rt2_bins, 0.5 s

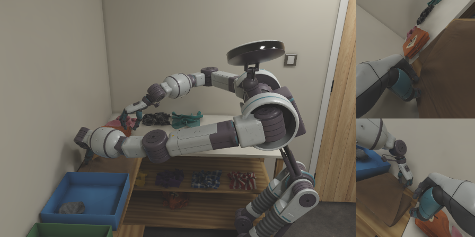R 764 -231 999, 21 6 -98, 94 25 22, 30, tips 21 33 153, 30 83 154, 6 83 155. L 986 -98 848, 30 -6 -95, -4 100 -8, 23, tips 21 -36 153, 30 -80 155, 6 -80 155. Base. Camera 319 1459 1815, 9 -91 -41, -100 -10 0

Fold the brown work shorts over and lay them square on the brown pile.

0 128 128 128 128 128 128 190 128 128 128 128 128 128 128 128 128 128 128 123 128 128 128 205 128 128 128 128 128 128 128 128 128 128 128 128
